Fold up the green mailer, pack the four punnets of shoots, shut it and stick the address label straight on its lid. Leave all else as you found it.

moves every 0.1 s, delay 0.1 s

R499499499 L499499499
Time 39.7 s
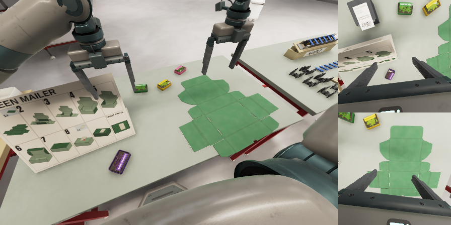C551 R549574373500600500595500531128e611483319 L444577340500600500595500531128e373540306

B499498500
B497493500
L501499498 B494486501
R502499498 B490478502
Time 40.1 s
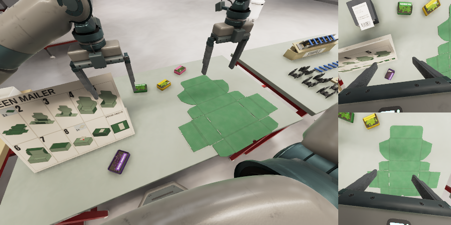C551 R549574373500600500595500531128e611483319 L445577340500600500595500531128e374540306

B486470502
B483463502
B481458502
B479452502
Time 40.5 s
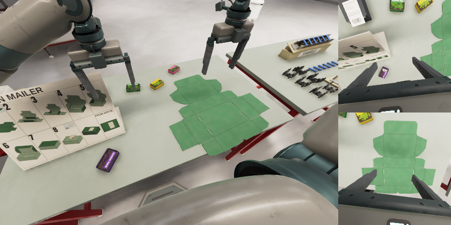C551 R549574373500600500595500531128e609483319 L445577339500600500595500531128e372540306

B476447503
B474443504
B473439503
B472436503
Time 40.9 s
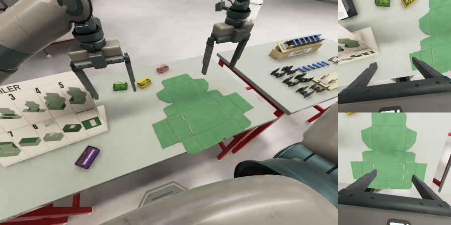C551 R549574373500600500595500531128e608483319 L445577339500600500595500531128e371540306

B470434504
B470433504
B470433503
B470433503
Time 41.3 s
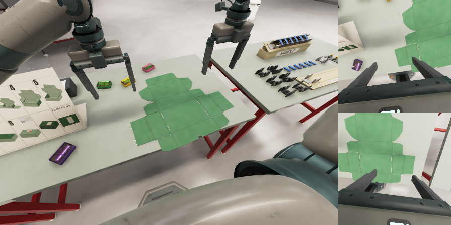C551 R549574373500600500595500531128e607483319 L445577339500600500595500531128e370540306

B470435504
B472437504
B473440503
B475443503
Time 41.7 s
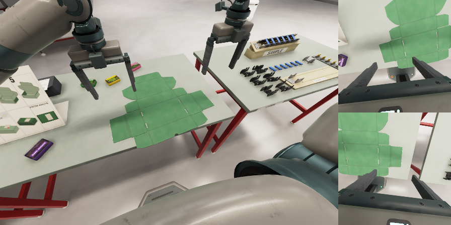C551 R549574373500600500595500531128e607483320 L444577340500600500595500531128e370540306

B476448503
B479453503
B482459502
B485466502
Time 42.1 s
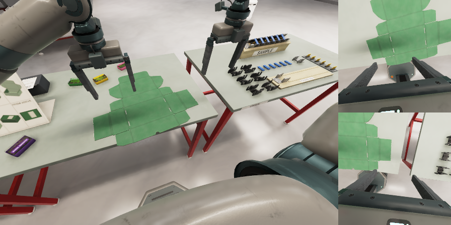C551 R549574373500600500595500531128e608483319 L444577340500600500595500531128e370540306

B487473501
B490479501
B494486501
hold
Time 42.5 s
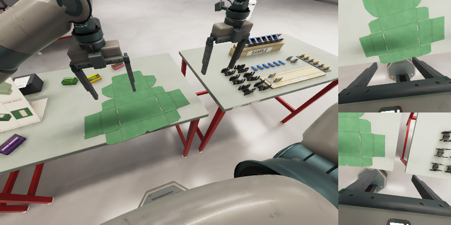C551 R549574373500600500595500531128e609483319 L444577340500600500595500531128e372540306

hold
hold
hold
hold
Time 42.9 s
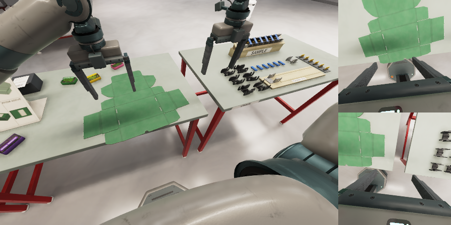C551 R549574373500600500595500531128e611483319 L444577340500600500595500531128e374540305

R502499498
hold
hold
hold
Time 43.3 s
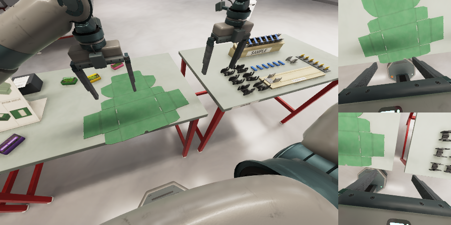C551 R549574373500600500595500531128e611483319 L445577339500600500595500531128e373540306

hold
R501498499
R503498499500501501500
R506497499500503501500
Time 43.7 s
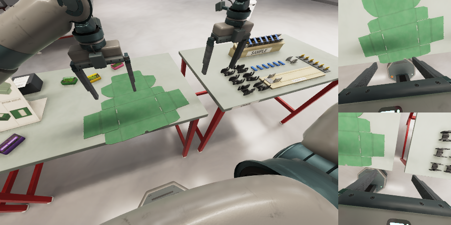C551 R549574373500600500595500531128e611483319 L445577339500600500595500531128e374540306

R508496499500505502500
R511495499500506502500
R513494499500507503500
R515493499500508504500e513504490
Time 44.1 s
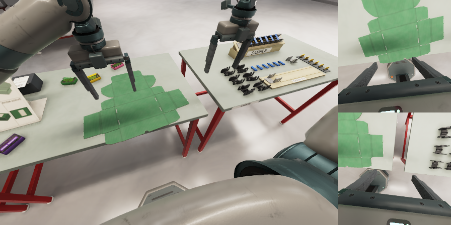C551 R553573373497600500597503526128e614484317 L445577339500600500595500531128e374540306

R518493499500509504500
R520493499499510505500
R521494498499511506500
R522494498498512507500e521513485
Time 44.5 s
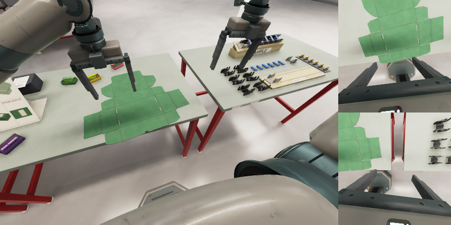C551 R559571374491600500599509515128e621486312 L445577340500600500595500531128e374540306

R523495497498513507500e522514484
R524496496498514508500e523517483
R523498495497514509500e525522483
R522500494496514511500e525525483
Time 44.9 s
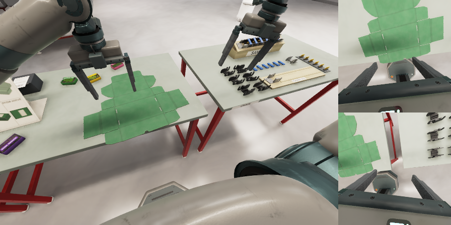C551 R568570373481598500598519498128e629492306 L445577340500600500595500531128e373540306

R520501494495514512500
R518503493495514512500
R515505493494514513500
R512507493494513514500e521538488
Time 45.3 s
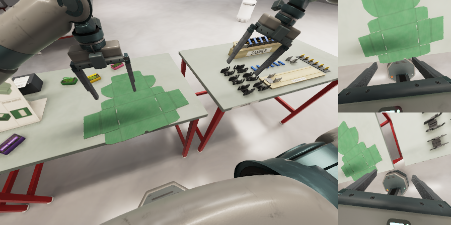C551 R575570371467594499593532480128e639503299 L444577340500600500595500531128e373541306

R509509494493512515500
R504511493492511516500
R499512494491509516500
R493512495490508517500e510548501
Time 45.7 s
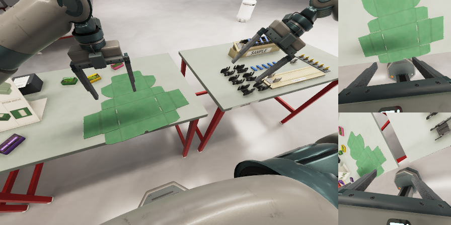C551 R578574370449586497581547464128e647518294 L444577340500600500595500531128e373541306

R488512496489506517500e506549506
R482512497489505517500e503553510
R477512498489503517500
R471510498488502517500e495558519
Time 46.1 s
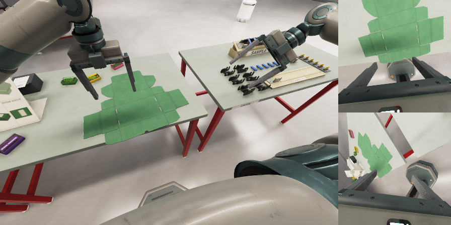C551 R573578369432572491566557451128e649534295 L444577340500600500595500531128e373540306

R465508499488499517500e490559522
R460506500489497516500e484553529
R456505502490495514500e479551533
R454505505491494512500e474545537
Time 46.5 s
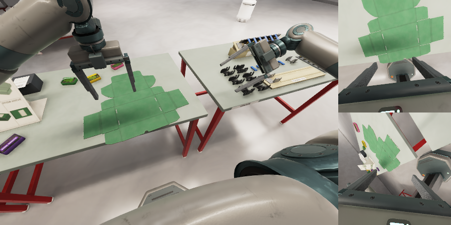C551 R561582370419555481555561443128e647553302 L444577340500600500595500531128e373540306

R452506507493493510500e470540539
R450508508496491507500e466533541
R447508509498490505500e463525543
R445507509500489503500e460519544
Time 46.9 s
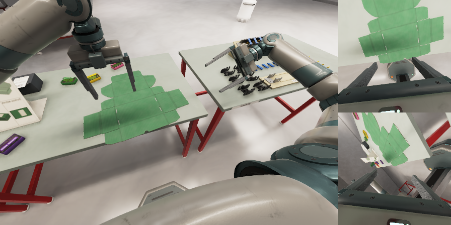C551 R544585373415543469553563443128e637567315 L444577340500600500595500531128e373540305

R443505508501489502500e457514545
R442502506502489500500e455509544
R442500504502488499500e453502543
R443499503504488497500e451495543
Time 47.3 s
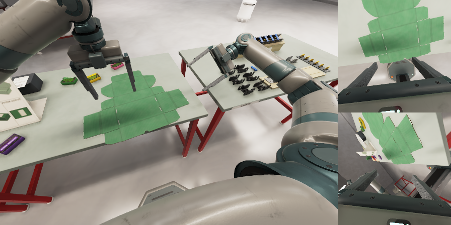C551 R524587376420542457559564452128e623573330 L444577339500600500595500531128e373540305

R444500504507488495500e451490540
R447503506510489493500e451485538
R451506508512489492500e451481535
R456509510515489491500e452476532
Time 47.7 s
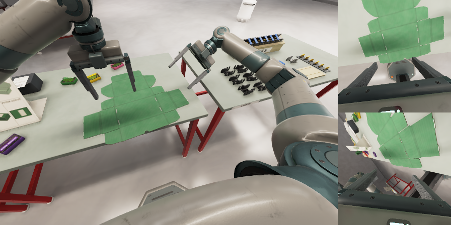C551 R505587378430550449570563467128e607570344 L445577339500600500595500531128e374540305

R460510512517489490500e454472528
R464509514518489489500e454470525
R468506516518489488500e453470522
R472503517518490488500e455468519
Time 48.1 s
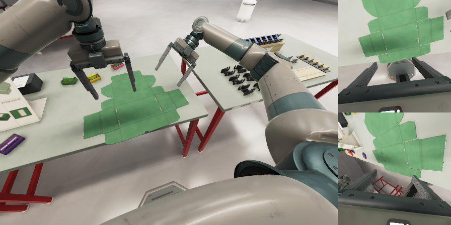C551 R491591383444568452580558489128e591561355 L445577339500600500595500531128e374540305

R476501518518491488500e459465515
R480498518518491488500e461465512
R483496518518491489500e463466509 Le500500500
R486493518517492489500e465468507
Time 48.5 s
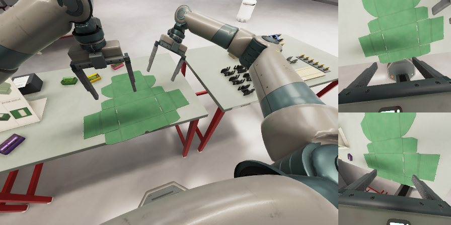C551 R483592389461584462588546511128e576549360 L445577339500600500595500531128e374540305

R488491519516493489500e466470505
R491489519515494490500e468470504
R492489518514494490500e471471501
R494488516513495491500e474473500
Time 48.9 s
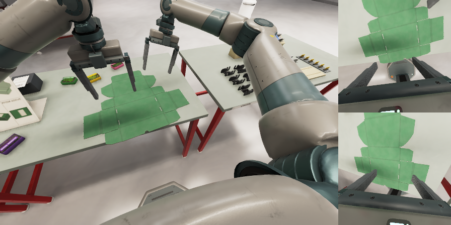C551 R479589396475594476591531526128e565538362 L445577339500600500595500531128e374540305

R496487515512495492500e477477499
R497487514511496493500e479480499
R498487513510497493500e482483498
R498488510508497494500e483485498
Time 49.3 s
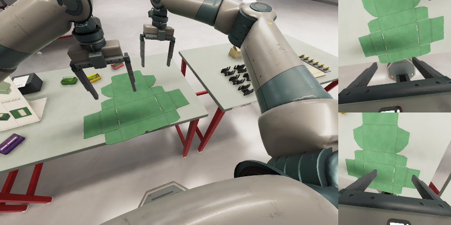C551 R478585402486598488592518535128e558528362 L445576339500600500595500531128e374540305

R499490508507498495500e486488498
R499492505505498496500
R500494504504499498500
R500496502502499499500
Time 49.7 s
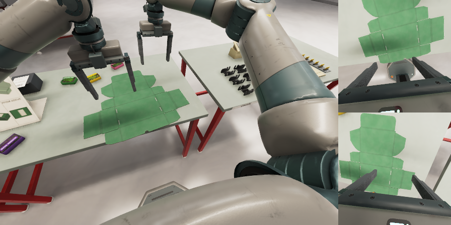C551 R477582405492600495592509539128e554523361 L445576339500600500595500531128e374540305

hold
hold
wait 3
R500498497
hold
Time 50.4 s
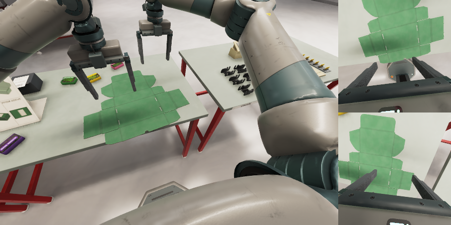C551 R477581406493600496592508539128e553522361 L445576339500600500595500531128e374540305

hold
hold
R501509499 L487511509500499499500e490496492
R501519499501500500496 L473522520501499499496e478490482
R501527499 L462531528501498498500e472486476
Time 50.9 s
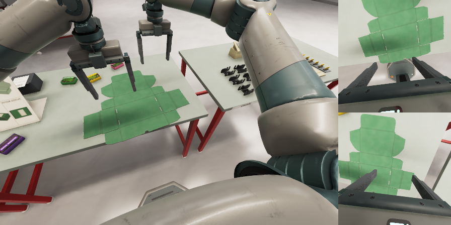C551 R477582406492600497592508539128e553523361 L444577340500600500595500531128e373539305

R500529498500500500492 L459533529501498498493e476496479
R500528499 L459532529502497498500e481510484
R501529499500500500492 L460533529502497498492e485521488
R501528499 L460533530e489522491
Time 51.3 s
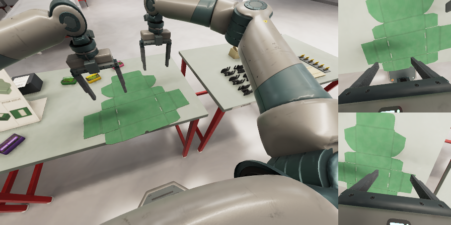C551 R477592406493600497592508539116e555528362 L431589350502600500594498534117e364537297

R501528499501500500493 L461533530501498498492e492521493
R501529499 L460533529502498498500
R500528499500500500492 L461532529502497498492
R500528498 L461533529
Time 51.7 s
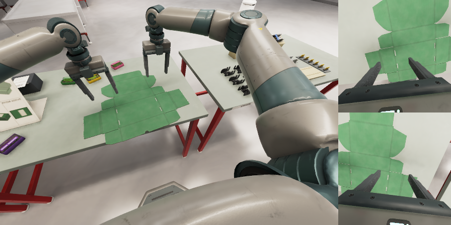C551 R478602406493600497592508539101e556533363 L417601361505600501593495536101e361545294

R500530499500500500487 L463534528502498499487
R501536499 L472540522
R501542499e495521501 L481544514501498500500
R501532499e495516501 L492533506501499500500e503517501
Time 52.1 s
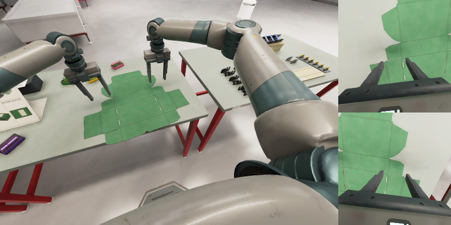C551 R478614406493600497592508539080e556540363 L404614371507600502592492538080e360552293

L497517502
hold
hold
hold
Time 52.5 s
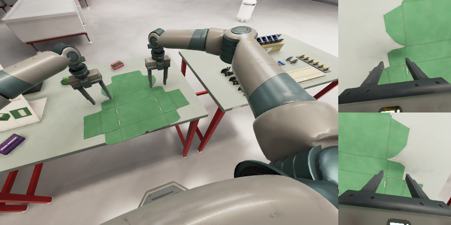C551 R478622406493600497592508539080e555543363 L401622373507600503592492539080e361556293

hold
hold
R501499499 L501498499
R501499499 L502497499
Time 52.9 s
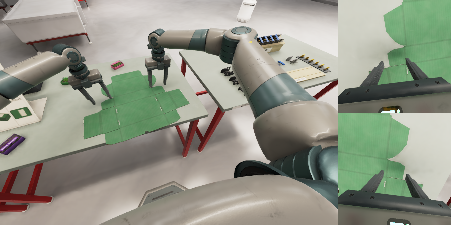C551 R478622406493600497592508539080e555543363 L401622373507600503592492539080e360556293

hold
hold
hold
hold
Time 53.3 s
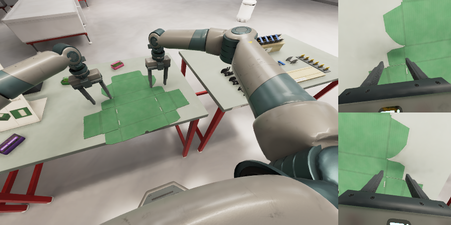C551 R478622406493600497592508539080e555543363 L402622373507600503592492539080e360556293

R502517499 L502517499
R503532499 L503532500
R504536499 L503537500
R502525500 L502525501
R501511499 L501512499
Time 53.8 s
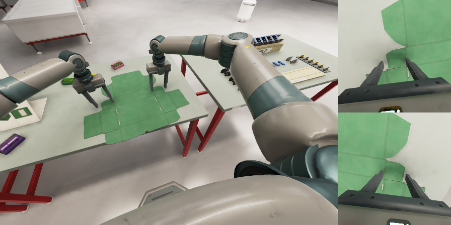C551 R478631406493600497592508539080e555548363 L402630373507600503592492539080e362560293

hold
hold
R496504496 L506504500
R492502494 L510502502
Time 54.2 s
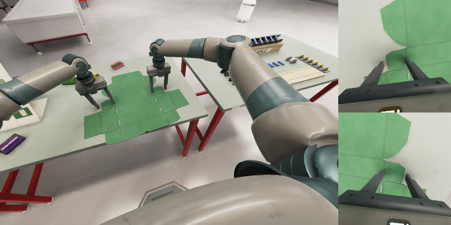C551 R478632407494600498592507540080e554549364 L402632374506600503592493539080e362562294

R489501493499501501500 L513501503
R488500492 L514500504
L510499502
R494498495 L507498501
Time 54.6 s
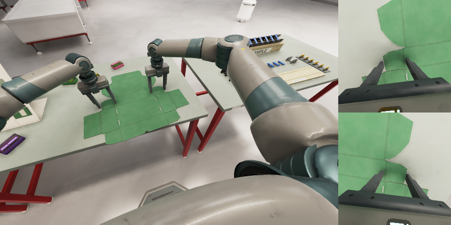C551 R476632405495600498592505539081e552549364 L404632374505600502592494539081e364561296

R494495495 L507495501
R494491495 L507491501
R493486495 L508486501
R492483495 L509483501
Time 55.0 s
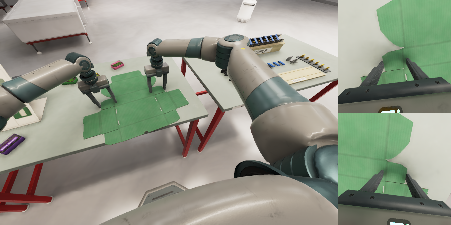C551 R476632405495600498592505539082e553549363 L405632374505600502592494539082e364561296

R492484495e494492501 L509484502
R492488495 L509488502e503494504
R495497496 L506497501
R499504498 L503504499
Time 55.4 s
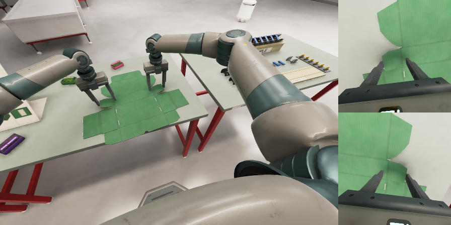C551 R476626405495600498592505538082e552545364 L405626375505600502592494539082e364558296

R502510499 L500509498
R503511500 L498510497
R504509501 L496509497
R505508501 L495508496
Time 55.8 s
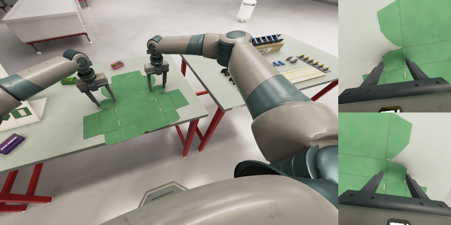C551 R476629405494600498592506539081e553546363 L405629374506600503592493539080e363559295

R505506501 L496507497
R502505500 L499505498
R497502498 L504502501
R494501496 L507501502
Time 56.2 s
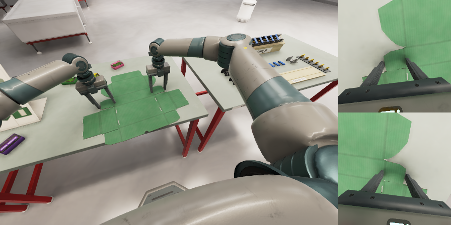C551 R478632405493600497592507539080e554548364 L403632374507600503592492539080e362561294

R493500496 L508500502
R494497496 L506498502
R496491497 L505491501
R495484496499499502500 L506484501501500498500
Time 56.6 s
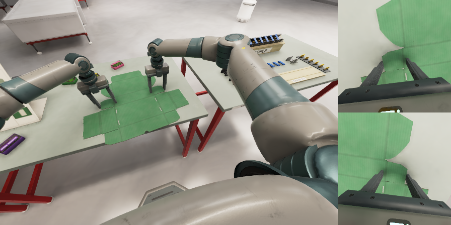C551 R476632405494600498592506539081e553548364 L405632374506600503592493539081e363561295

R493476495498499504500 L508476502502501496500
R490473494498500506500 L511473503503501495500
R486473493498500506500 L514472505503500494500
R484476492497500507496 L517475506503500494496
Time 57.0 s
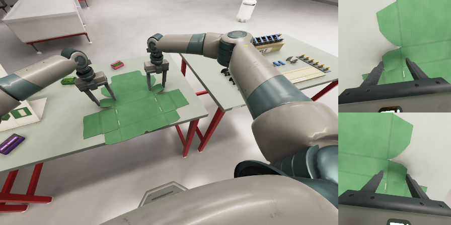C551 R475625404492600496592509539081e554546364 L406626375509600504592490539081e363559295

R481480490497500507500 L520480507503500493500
R479485489496500508490 L522485508504500491490e504499505
R476490488496500510500 L524490509504500489500
R475496488495500512488e499509500 L525495510505500488488
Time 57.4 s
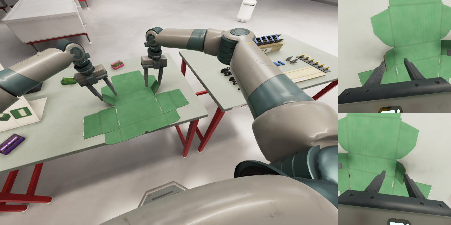C551 R469618402484598493591517538068e554544364 L412618377516598507591482538068e363557296

R474503487494500515500 L528503510506500486500
R473511488494500515491 L529511511507500485491
R474518488494500514500 L527518511506500486500
R477522489495500512500 L523522509506500488500e505526498
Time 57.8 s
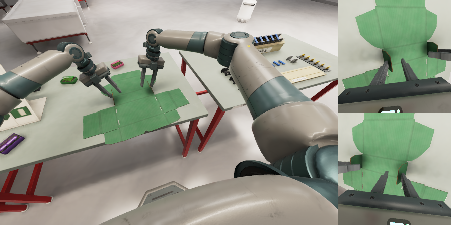C551 R460618398469594487587534537047e555548364 L421618381531594513587466537047e363561295

R484523492496500509500 L517523506504500491500e505521498
R490520495498500506500 L511521503503500494500
R495514496 L506515501
R498505498500500501503 L503505499500500500503
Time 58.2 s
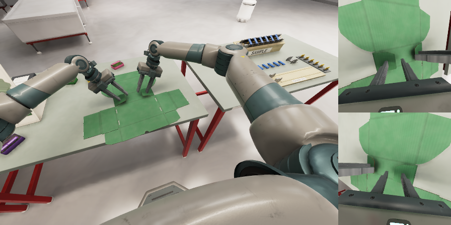C551 R453627395458589482582546535047e554557363 L428627384542589518582454535047e364570294

R503487499501500498500 L498487498499500502500
R509467502502500495500 L492467495497500505495
R519450506504500491495 L482450491496500509500
R528446507505500488500 L476445484495500512500
